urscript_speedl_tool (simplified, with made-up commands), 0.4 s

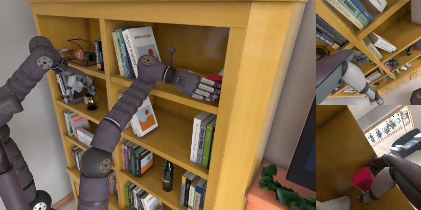R 205 262 714, 89 34 30, 35 -7 -94, 73, tips 15 -2 139, 21 86 141, 4 86 140, -12 87 136, -27 89 121. L -341 369 846, 0 100 0, -62 0 -79, 114, tips 15 24 137, 21 -109 141, 4 -109 140, -13 -110 136, -28 -111 118. Camera 1934, 0 43 90, 100 -1 0

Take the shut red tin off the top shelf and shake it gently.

right: speedl(in_tool([-0.002, 0.001, 0.007, 0.00, 0.00, 0.00]), a=5)
right: rq_move(122)
right: set_thumb([0.000, 0.008, 0.000])
right: set_index([0.000, -0.015, 0.000])
right: set_middle([0.000, -0.015, 0.000])
right: set_ring([0.000, -0.015, 0.000])
right: set_little([0.000, -0.015, 0.000])
left: speedl(in_tool([0.001, 0.000, 0.001, 0.00, 0.00, 0.00]), a=5)
left: rq_move(0)
left: set_thumb([0.000, 0.000, 0.000])
left: set_index([0.000, 0.000, 0.000])
left: set_middle([0.000, 0.000, 0.000])
left: set_ring([0.000, 0.000, 0.000])
left: set_little([0.000, 0.000, 0.000])
